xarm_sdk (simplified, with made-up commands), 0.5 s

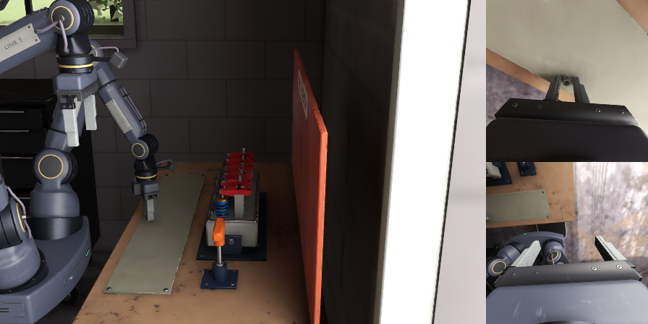R 309 -275 437, 0 0 -100, 0 -100 0, 110. L 310 277 16, 0 0 -100, 47 -88 0, 26. Base. Camera 672 -1368 738, -4 95 -32, 100 4 -1
right.set_servo_cartesian([308.8, -275.2, 436.9, 179.9, 0.1, 0.0])
right.set_gripper_position(850)
left.set_servo_cartesian([310.0, 277.0, 15.8, -179.7, 0.0, 27.8])
left.set_gripper_position(198)
base.move(0.0, 0.0, 0.0)

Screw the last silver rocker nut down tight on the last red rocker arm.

right.set_servo_cartesian([308.8, -275.2, 436.8, 180.0, 0.1, 0.0])
left.set_servo_cartesian([310.4, 277.5, 15.8, -179.7, -0.1, 27.8])
left.set_gripper_position(21)
base.move(-0.1, 0.0, 0.0)
